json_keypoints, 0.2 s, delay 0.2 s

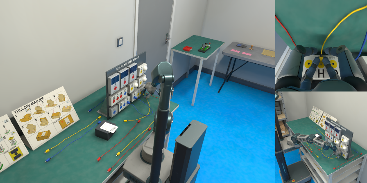R 529 -578 64, 53 4 -85, 55 75 38, 29, tips 0 -29 158, 29 0 158, 0 19 159, -18 0 159. Base. Camera -444 914 1214, 49 -69 -53, -80 -60 4
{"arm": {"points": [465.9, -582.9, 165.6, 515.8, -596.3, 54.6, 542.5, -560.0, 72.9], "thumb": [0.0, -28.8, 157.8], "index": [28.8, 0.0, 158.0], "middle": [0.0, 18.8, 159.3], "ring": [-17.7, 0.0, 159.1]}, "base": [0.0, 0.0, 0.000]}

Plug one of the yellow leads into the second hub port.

{"arm": {"points": [463.6, -582.1, 162.7, 525.4, -589.7, 58.7, 542.7, -564.7, 72.6], "thumb": [0.0, -29.4, 157.8], "index": [28.6, 0.0, 158.0], "middle": [0.0, 11.7, 155.2], "ring": [-13.8, 0.0, 156.1]}, "base": [0.0, 0.0, -0.001]}
